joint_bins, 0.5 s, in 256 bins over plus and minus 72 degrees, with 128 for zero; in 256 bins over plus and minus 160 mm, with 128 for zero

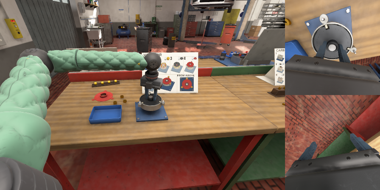R joints 114 78 -100 107 -81 102 -151, 660 -560 223, 0 0 -100, 0 100 0, 110. L joints 104 61 -102 117 -85 87 62, 684 316 102, 0 0 -100, 12 -99 0, 38. Torso joints 624. Head 31 32. Camera 138 45 504, 72 43 -54, 51 -86 0

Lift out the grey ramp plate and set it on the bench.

128 128 128 128 128 128 128 255 134 127 129 126 134 132 128 64 127 128 128
